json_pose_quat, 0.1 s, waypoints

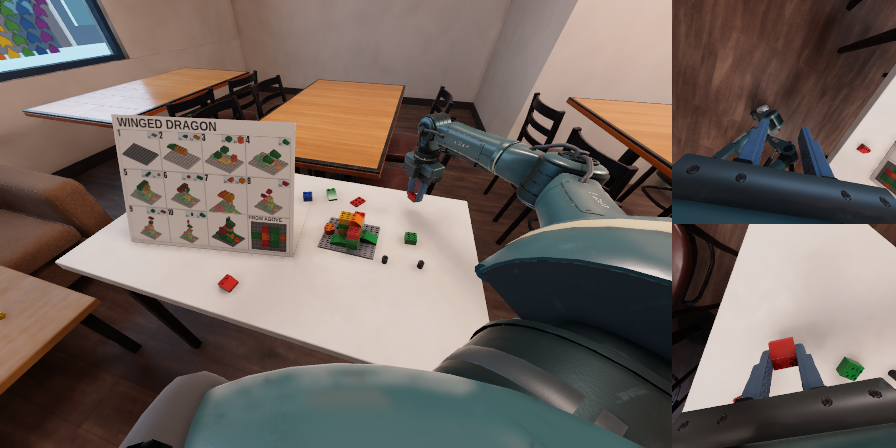R 490 -550 71, 0 0 -100, -100 7 0, 30. L 307 337 246, 0 0 -100, 82 -58 0, 40. Base. Head -30 44. Camera 101 -41 505, 63 -36 -69, -50 -87 0
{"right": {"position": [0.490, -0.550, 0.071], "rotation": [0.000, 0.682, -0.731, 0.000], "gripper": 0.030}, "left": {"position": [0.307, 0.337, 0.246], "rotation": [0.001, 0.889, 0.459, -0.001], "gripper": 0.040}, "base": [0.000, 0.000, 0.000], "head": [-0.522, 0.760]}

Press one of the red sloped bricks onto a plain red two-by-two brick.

{"right": {"position": [0.491, -0.527, 0.104], "rotation": [0.000, 0.526, -0.850, 0.000], "gripper": 0.000}, "left": {"position": [0.308, 0.338, 0.246], "rotation": [0.002, 0.888, 0.460, -0.003]}, "head": [-0.507, 0.760]}
